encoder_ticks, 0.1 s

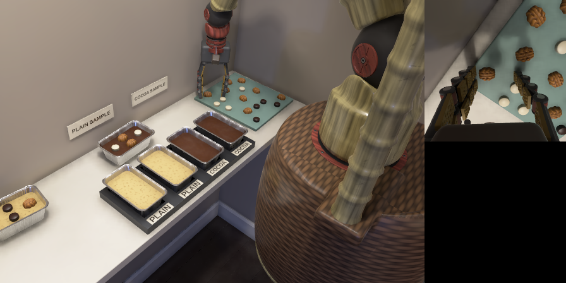R joints 26 45 36 67 0 31 22, 611 -281 34, 0 0 -100, -75 -66 0, 65. Torso joints 426. Base. Camera -101 669 796, 45 -62 -64, -77 -63 7
2343,2565,2461,2807,2048,2403,2304,65,426,0,0,2048

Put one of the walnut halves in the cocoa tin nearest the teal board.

2343,2565,2461,2807,2048,2403,2304,26,426,0,0,2048
